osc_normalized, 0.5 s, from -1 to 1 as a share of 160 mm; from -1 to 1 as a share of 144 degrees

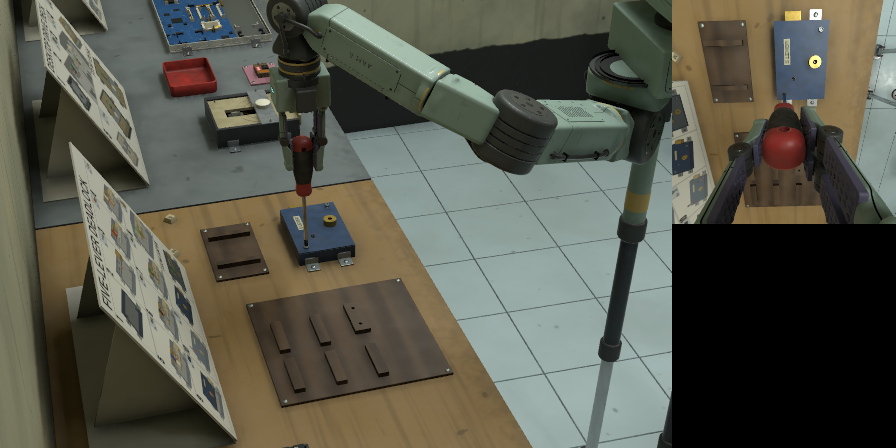R 761 6 194, -1 0 -100, -100 -6 1, 31. Base. Camera 982 1520 1063, -15 -82 -55, -98 18 -1

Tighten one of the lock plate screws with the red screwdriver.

[0.000, 0.001, 0.006, -0.001, 0.002, -0.402, 0.63, 0.000, 0.000, 0.000]
